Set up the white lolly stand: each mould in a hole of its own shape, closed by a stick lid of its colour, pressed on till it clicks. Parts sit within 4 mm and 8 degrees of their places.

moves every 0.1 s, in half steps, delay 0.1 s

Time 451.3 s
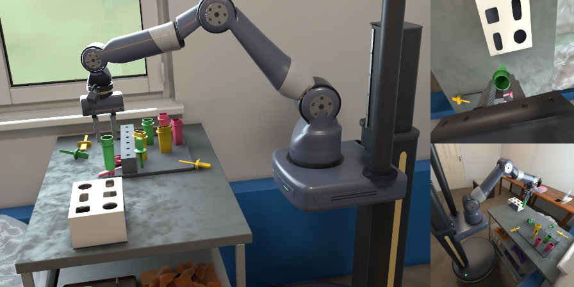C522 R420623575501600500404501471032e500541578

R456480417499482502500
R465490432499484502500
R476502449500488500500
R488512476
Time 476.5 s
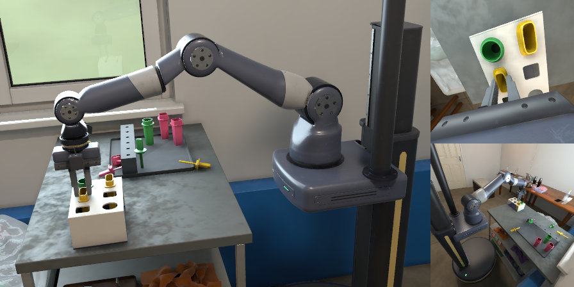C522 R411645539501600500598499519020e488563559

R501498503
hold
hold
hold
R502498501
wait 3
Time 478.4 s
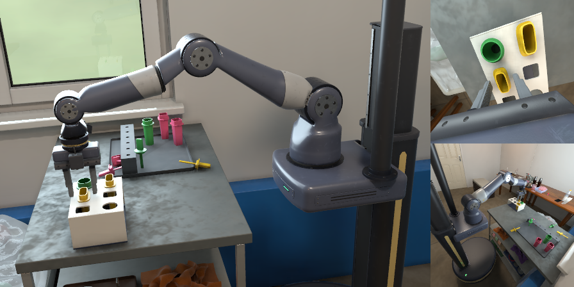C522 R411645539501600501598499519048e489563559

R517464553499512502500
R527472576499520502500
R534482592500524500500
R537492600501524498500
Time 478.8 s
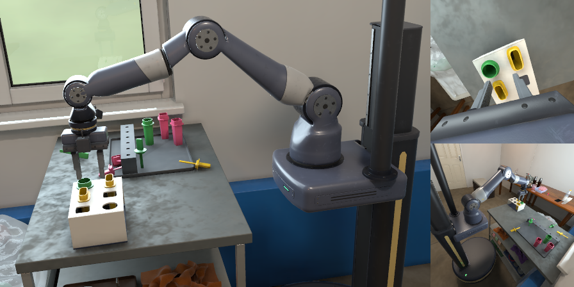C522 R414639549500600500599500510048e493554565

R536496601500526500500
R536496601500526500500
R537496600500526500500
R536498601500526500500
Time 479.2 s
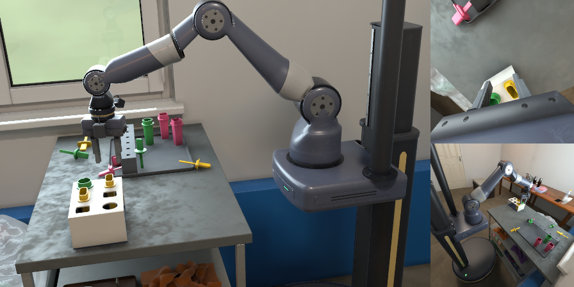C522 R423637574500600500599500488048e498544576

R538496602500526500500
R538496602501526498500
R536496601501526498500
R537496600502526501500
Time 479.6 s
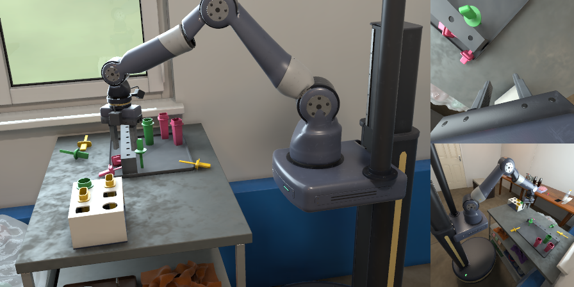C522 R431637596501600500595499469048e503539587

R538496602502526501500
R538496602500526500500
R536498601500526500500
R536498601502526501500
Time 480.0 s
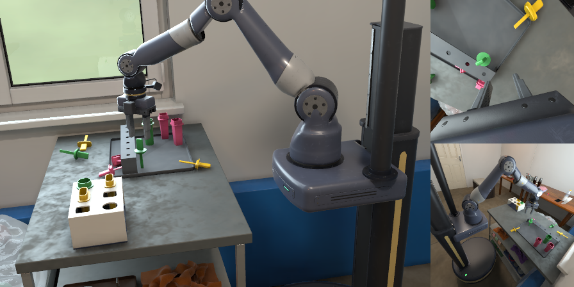C522 R439637618500600499587499450048e508536597

R538496602502526501500
R538496602500524500500
R538498602501524498500
R537498600501526498500
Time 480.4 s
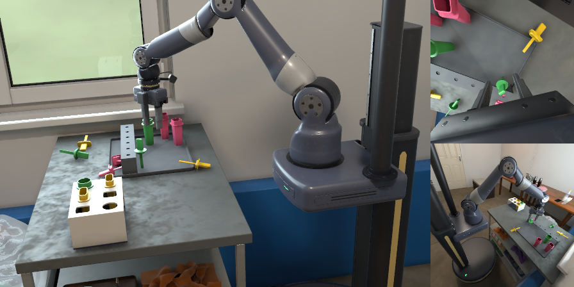C522 R447636641500600499576500434048e512536607

R535498599502526501500
R536496601502526501500
R538496598500526500500
R536498597500526500500
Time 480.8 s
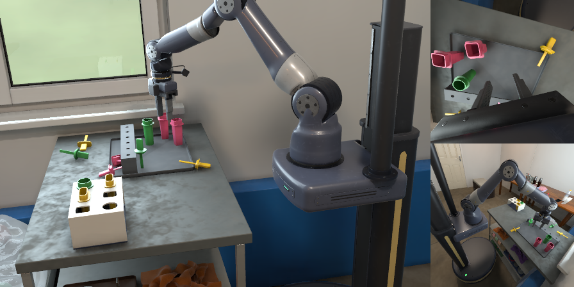C522 R454636663500600500561500421048e514538618

R531502587502522501500
R526506569502518501500
R518508544500512500500
R510512524
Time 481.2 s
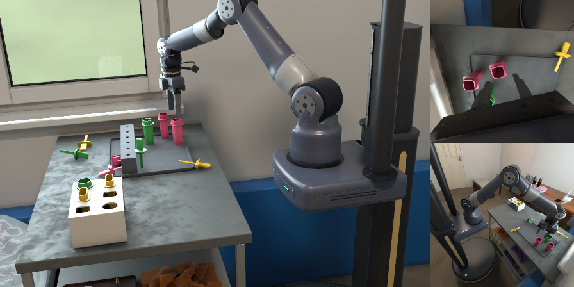C522 R461637680500600500548500412048e517543627

R503508508503502499500
R502504501
hold
R501500498
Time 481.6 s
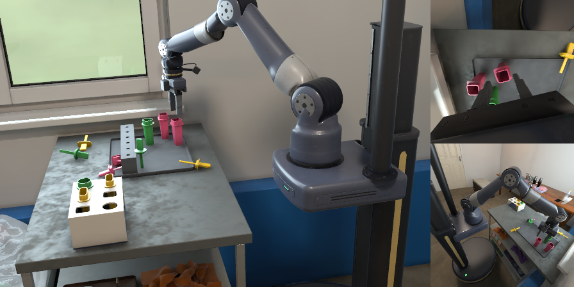C522 R461639682500600500546500411048e516545629

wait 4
R501498498
R502498496
hold
hold
R501502498
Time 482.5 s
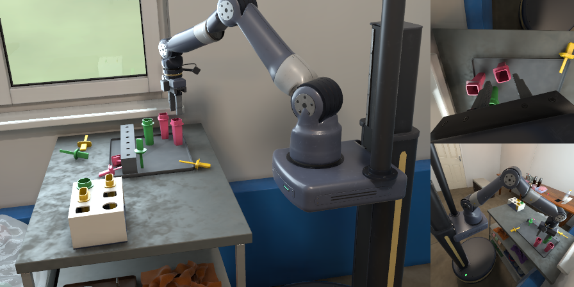C522 R461639682500600500546500411048e516544629

R501520498
R501538498500502500500
R501540498
R501530498499502502500
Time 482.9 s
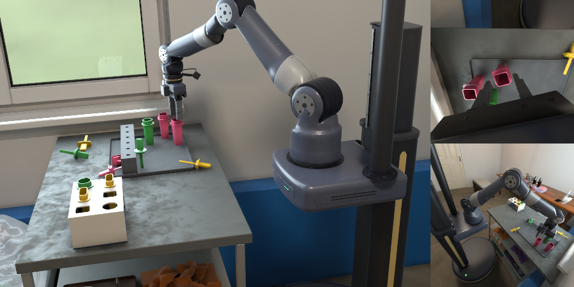C522 R461644682501600500546500411048e515546630

R501516498
hold
hold
R500498500500500500473
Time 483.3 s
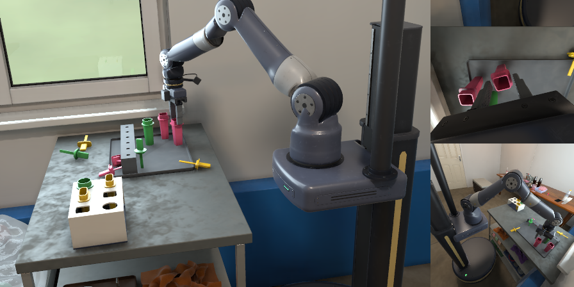C522 R461648682500600500545500411048e514548631

hold
hold
hold
hold
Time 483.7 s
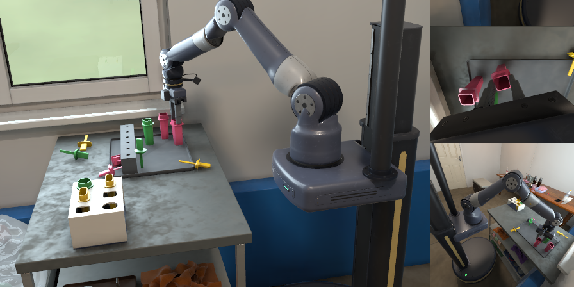C522 R461648682500600500545500411031e514548631

hold
R502494496
R500472494500498500500
R497450486500496500500
R493442460500490500500
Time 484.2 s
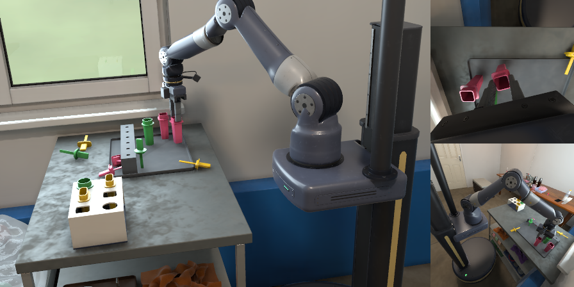C522 R461645681500600500546500411030e515547630

R485444431500482500500
R481454410500476500500
R478466402500474500500
R477476399500474500500
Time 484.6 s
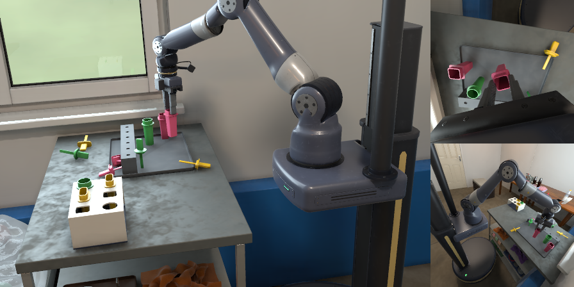C522 R458634668500600500556500417030e517538621

R477482398500474500500
R477486398498474499500
R477486398498472499500
R477486398500472500500
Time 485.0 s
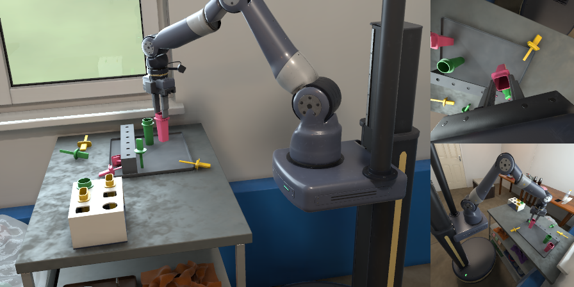C522 R452630643500600500573500432030e517532609

R475484397500472500500
R475486397498474499500
R475486397498474499500
R477486398499472502500
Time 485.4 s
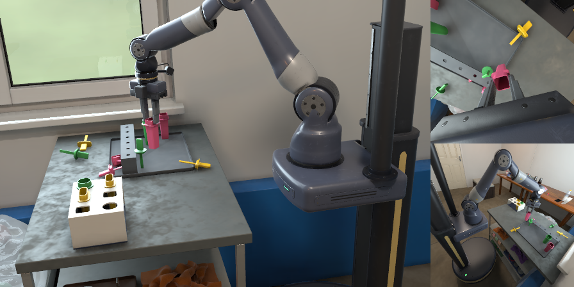C522 R446627621501600500586500449030e517529599

R477486398499472502500
R477486398498472499500
R477486398498474499500
R477486399500474500500
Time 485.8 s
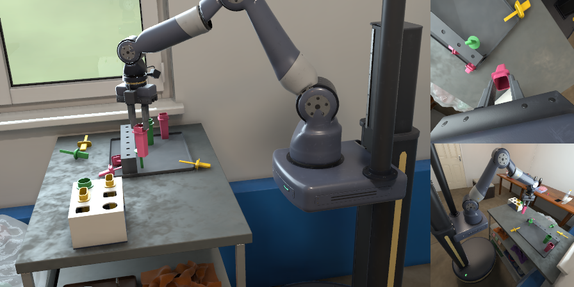C522 R441624598501600500595500468030e516528589

R477486398499472502500
R478486400497474501500
R478486400498474499500
R477486399500472500500
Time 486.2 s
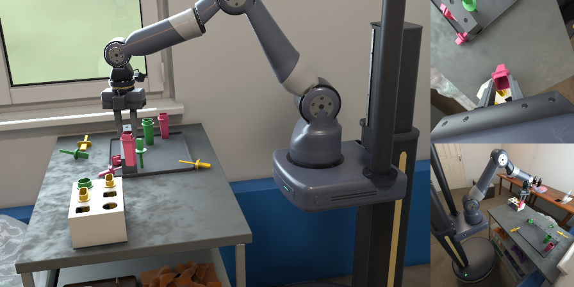C522 R435621576500600500599500488030e513530580

R475488397500472500500
R477490399500474500500
R478494402497474501500
R482500419497478501500
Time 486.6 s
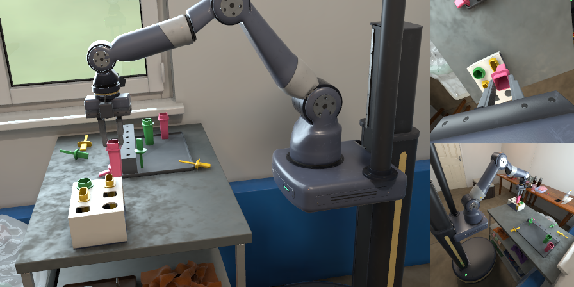C522 R429619553500600501600500509030e509534570

R488508441500484500500
R494516467500490500500
R500520489
R502514501
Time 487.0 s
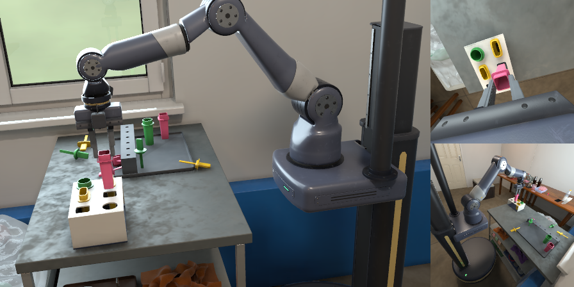C522 R427621542500600501598499520030e505539563

hold
R501500503
hold
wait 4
R503498503
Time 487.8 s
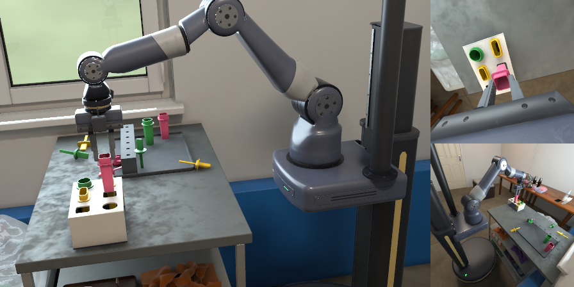C522 R427623542500600500598500519030e504540563

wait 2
R501498503
hold
R502506501
R503520499497500501500
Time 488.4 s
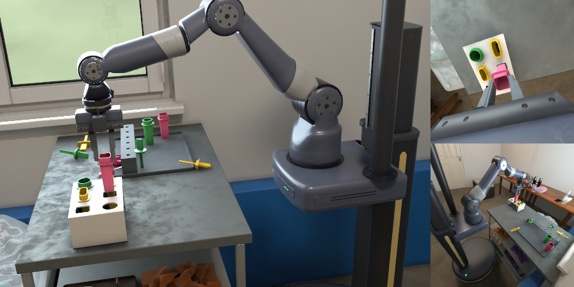C522 R427623542500600500598500519030e504540563

R503530499
R504532502
R503538503
R501548503
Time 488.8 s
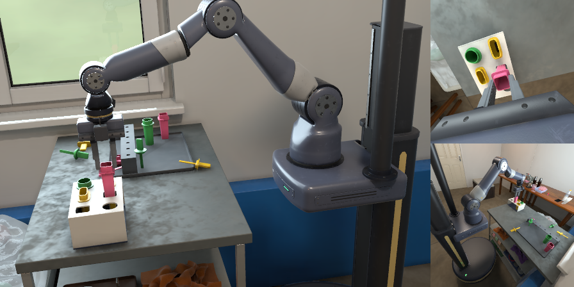C522 R427629542500600499598500519030e503541563

R502558501
R504560502
R503550503
R503536503
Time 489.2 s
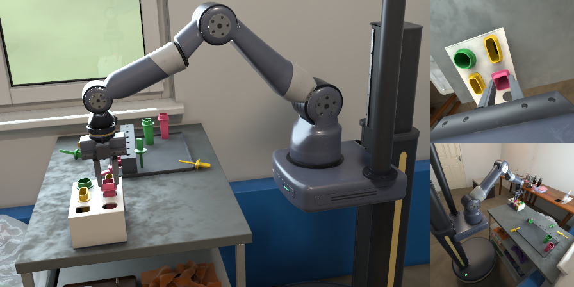C522 R427642542500600499598500519030e500545562

R500518504
R500508504
R500506504
hold
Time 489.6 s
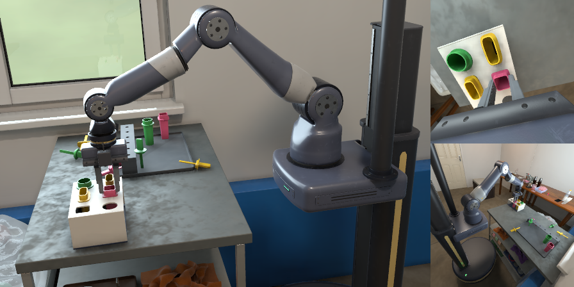C522 R427645542500600499598500519030e498547562

hold
R501498503
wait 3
R502498501
hold
hold
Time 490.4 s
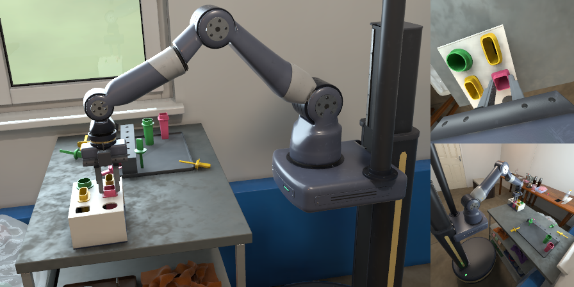C522 R427645542500600499598500519030e499547562

hold
R501498503500500500522
hold
hold
hold
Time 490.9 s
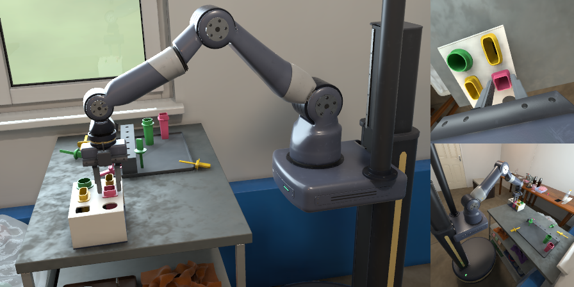C522 R427645542500600499598500519038e498547562

hold
hold
R503494503
R502480512
R501468529
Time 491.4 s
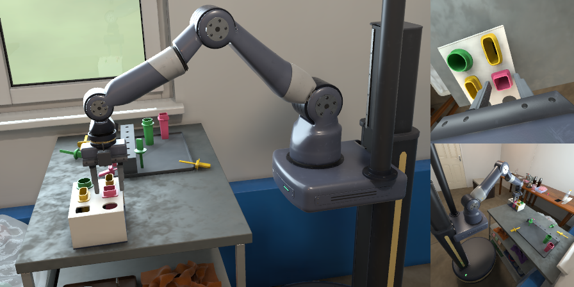C522 R427645542500600499598500519052e499547562

R503468560502502501500
R505474587
R507484603502502501500
R506492606504502502500
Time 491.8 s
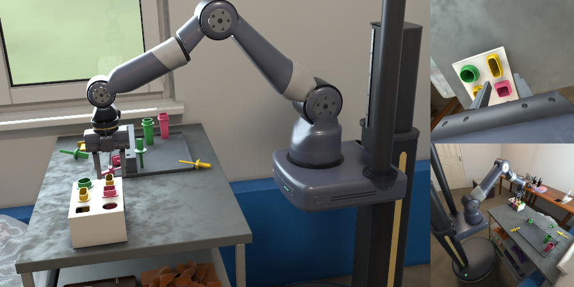C522 R427639554500600500598500519052e501542568

R506496606504502500500
R506496611504502500500
R507496609504502500500
R509494610504502502500
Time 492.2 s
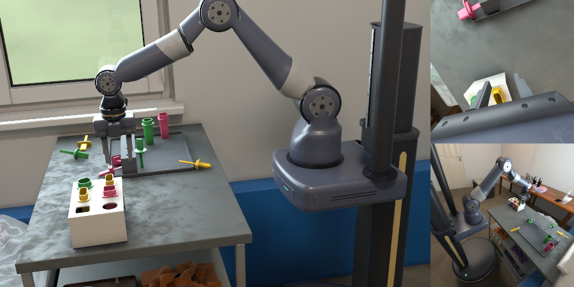C522 R428638574500600502599500517052e503539578

R508496607504502502500
R507496609504504500500
R507496609
R507496609504502502500
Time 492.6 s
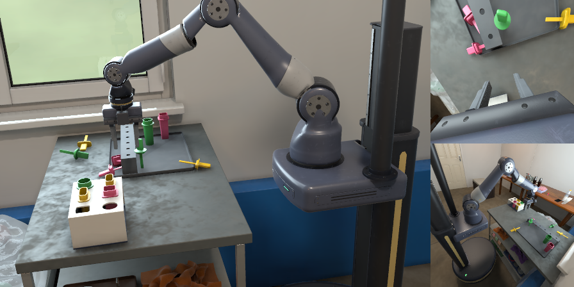C522 R430637602499600505599500515052e504538589

R507496609504502502500
R507496609504502500500
R506496606504502500500
R506496606504502502500
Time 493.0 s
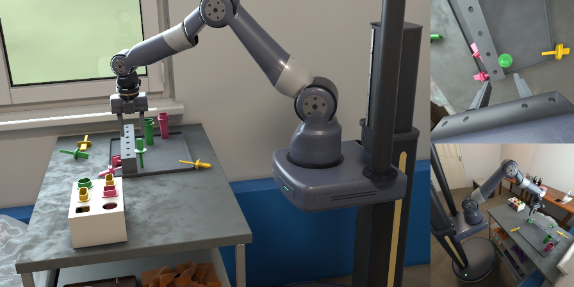C522 R431637623499600507599500514052e504540600

R507496609504502502500
R507496609504502500500
R507496609504502500500
R507496609506504502500
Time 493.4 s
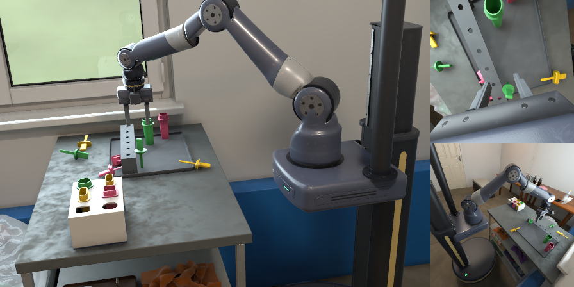C522 R432636649499600510599499512052e503545611

R507496609
R507496604504502502500
R505500593504502500500
R506504576
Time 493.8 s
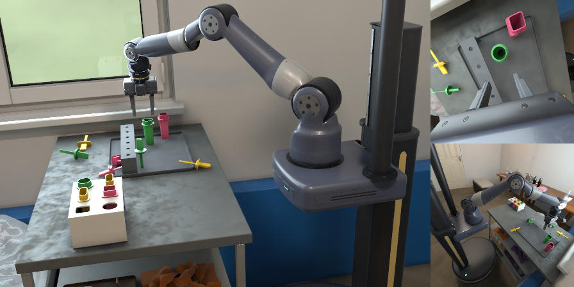C522 R434636673499599512600500510052e503554622

R504508547
R503510525
R501508507502500501500
R502504501
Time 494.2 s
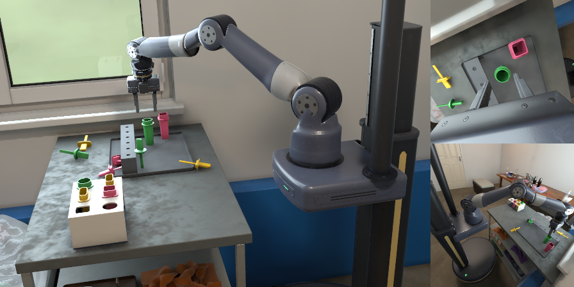C522 R434637685499599513600500509052e501562629

hold
hold
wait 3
R502498496
hold
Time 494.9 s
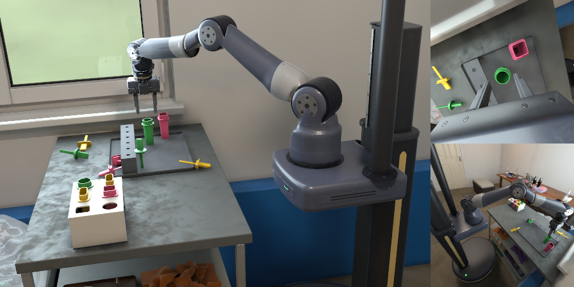C522 R434638685499599514600500509052e501562629

hold
R503502499
R501520498
R501538498
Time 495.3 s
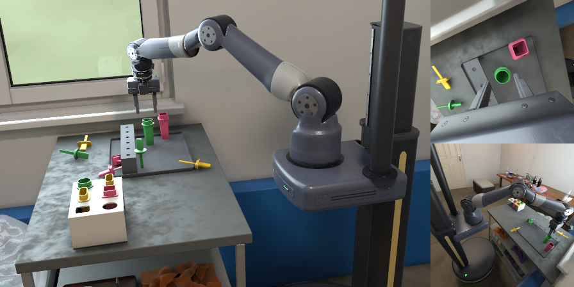C522 R434638685499599514600500509052e501561628

R501542498
R503530499
R503516499
hold
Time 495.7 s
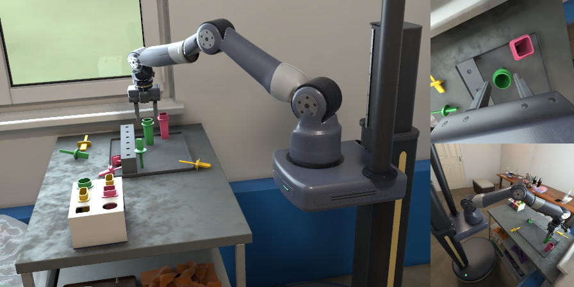C522 R434646685499599514600500509052e500564629

hold
hold
R503498499500500500473
hold
hold
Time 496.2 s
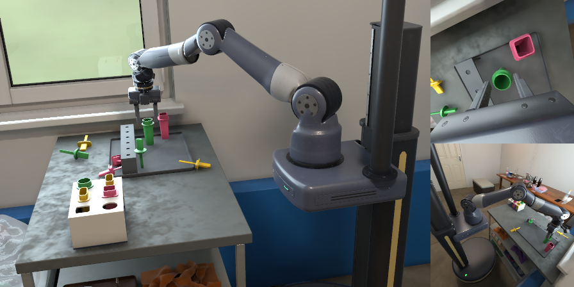C522 R434647685499599514600500509048e500565629

hold
hold
hold
R501482498
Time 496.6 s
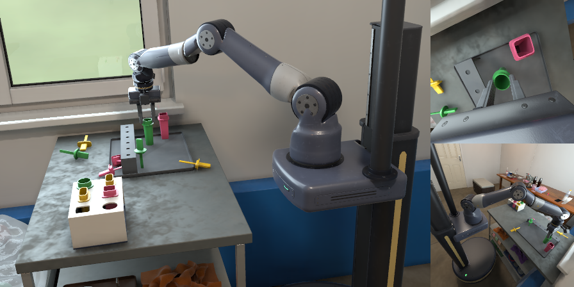C522 R434647685499599514600499509032e500565629

R501454498500500500492
R500428489502498501500
R501410472500494500500
R500410448500490500500
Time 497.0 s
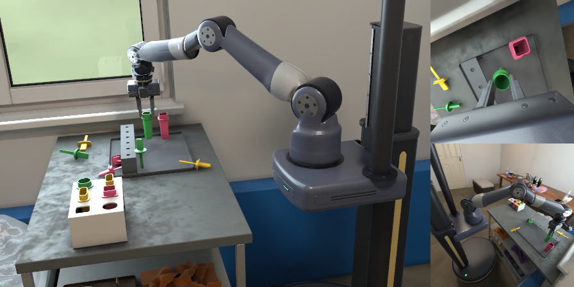C522 R434639684499599514600500510032e501561628

R500424426500486500500
R501444409500482500500
R501464399498480499500
R499476392498478499500
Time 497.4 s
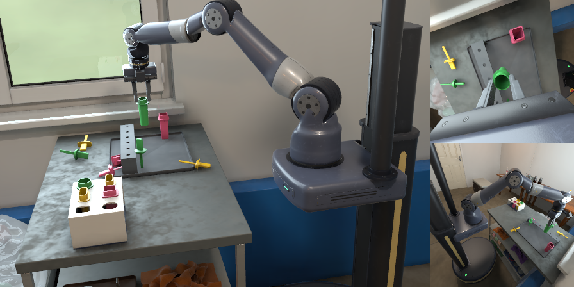C522 R434623669497599514598500520032e506547618

R499484392500478500500
R499488392500478500500
R500488390498476499500
R498488389498476499500
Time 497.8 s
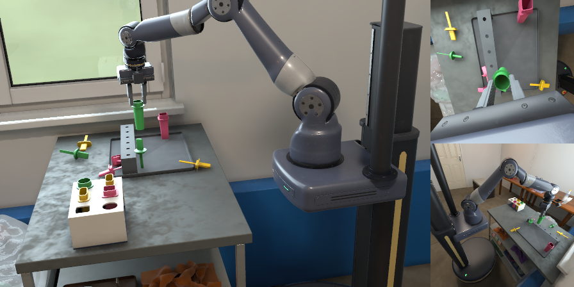C522 R433619646495599514593500536032e510537606

R500490390500478500500
R499490392500478500500
R499490393498478499500
R499490393497478501500
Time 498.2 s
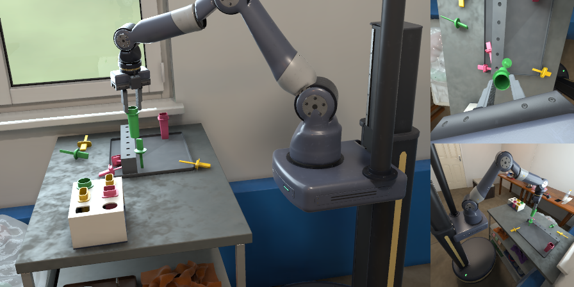C522 R433617621493599513585499552032e513531595

R499490392499478502500
R500488394500478500500
R500490390498478499500
R499490393498478499500
